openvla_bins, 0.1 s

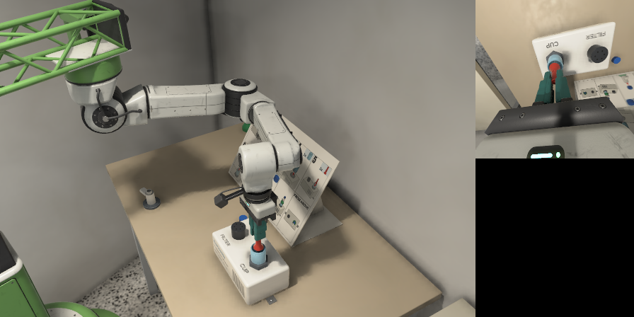R 51 185 1094, 5 81 59, -45 -51 73, 11. Base. Camera 1758, -5 -80 -59

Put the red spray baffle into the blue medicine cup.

128 129 128 128 128 128 0 128 128 128
